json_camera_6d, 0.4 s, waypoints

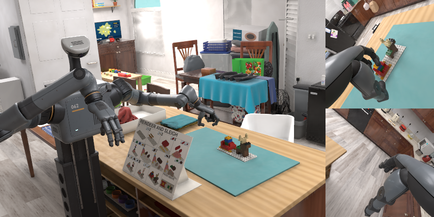R -190 102 1239, 8 95 30, 63 19 -75, 96, tips 17 -13 122, 29 106 123, 6 107 125, -18 107 121. L 252 97 1876, 7 95 30, -99 9 -5, 24, tips 17 -19 108, 26 -74 109, 6 -44 75, -13 -40 66. Base. Camera 862, -8 -95 -30
{"right": {"position": [-0.190, 0.102, 1.239], "rotation": [0.773, -0.246, 0.585, 0.630, 0.187, -0.754], "gripper": 0.096, "thumb": [0.017, -0.013, 0.122], "index": [0.029, 0.106, 0.123], "middle": [0.006, 0.107, 0.125], "ring": [-0.018, 0.107, 0.121]}, "left": {"position": [0.252, 0.097, 1.876], "rotation": [0.073, 0.294, -0.953, -0.995, 0.093, -0.048], "gripper": 0.024, "thumb": [0.017, -0.019, 0.108], "index": [0.026, -0.074, 0.109], "middle": [0.006, -0.044, 0.075], "ring": [-0.013, -0.040, 0.066]}, "base": [0.000, 0.000, 0.000]}

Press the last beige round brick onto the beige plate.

{"done": true}
